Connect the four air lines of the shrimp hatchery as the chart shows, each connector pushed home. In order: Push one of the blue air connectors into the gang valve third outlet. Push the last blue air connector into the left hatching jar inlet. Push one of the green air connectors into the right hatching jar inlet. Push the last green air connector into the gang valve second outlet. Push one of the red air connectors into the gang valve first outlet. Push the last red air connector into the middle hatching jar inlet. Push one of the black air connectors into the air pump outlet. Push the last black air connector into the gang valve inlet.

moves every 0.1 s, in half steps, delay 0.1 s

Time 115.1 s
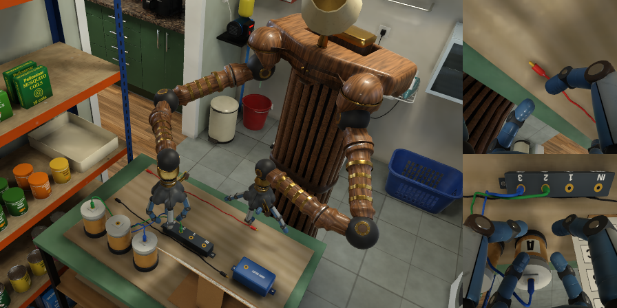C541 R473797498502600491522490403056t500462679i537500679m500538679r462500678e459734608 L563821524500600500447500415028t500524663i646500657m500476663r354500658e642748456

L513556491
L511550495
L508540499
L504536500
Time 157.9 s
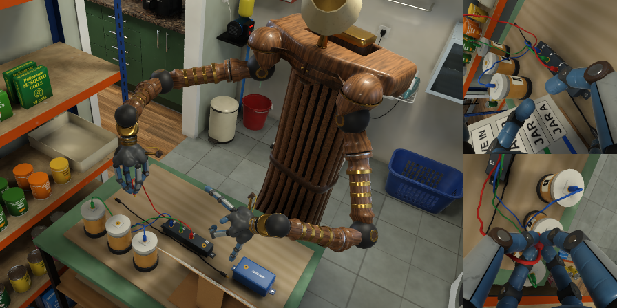C541 R436771507506595470418488444007t500485678i513500679m501512679r487499680e451723629 L520788486432559544562514577028t500524663i646500657m500476663r354500658e661784484

R456504437523520512500e516446381
R461520446521518512500e524458390
R468536456515514512500
R482548476507508507500
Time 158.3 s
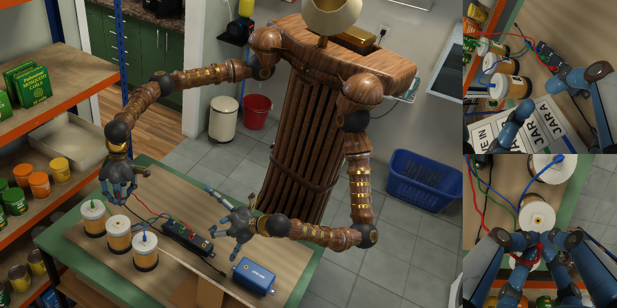C541 R426775494496599485412490453007t500485678i513500679m501512679r487499680e455714606 L520788486432559544562514577028t500524663i646500657m500476663r354500658e661784484

R493550493
R498532504
Rt501525483i466497475m501465474r537500472
Rt501523485i469497479m502469478r534500476
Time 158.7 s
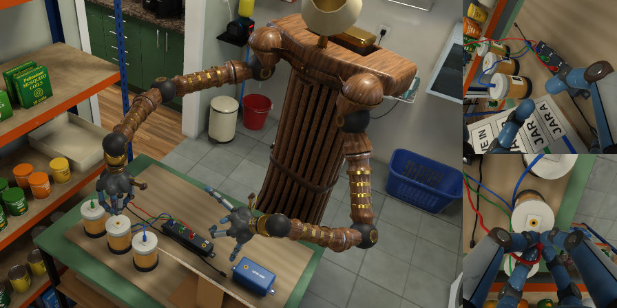C541 R425782493495599486412489455007t500485678i513500679m501512679r487499680e457717604 L520788486432559544562514577028t500524663i646500657m500476663r354500658e661784484

Rt501520487i473497482m502472481r530500479
Rt501520487
R502500502t501520487
R500500502
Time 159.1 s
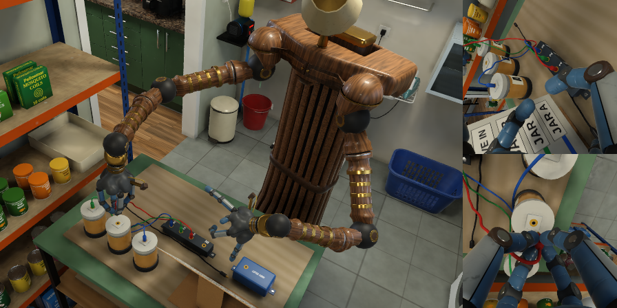C541 R425782493495599486412489454007t500485679i513500679m501512679r486499680e457718604 L520788486432559544562514577028t500524663i646500657m500476663r354500658e661784484

R500500504 L498498504
hold
hold
hold
